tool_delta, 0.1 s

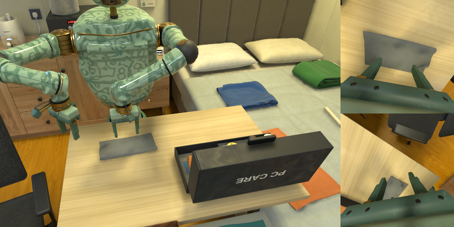R -373 634 737, 0 100 0, -84 0 54, 60. L -186 730 853, 0 100 -1, -97 0 -25, 80. Base. Camera 811, 0 59 81, 100 0 0

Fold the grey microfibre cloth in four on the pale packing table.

R500500500 L500500503 B500500500
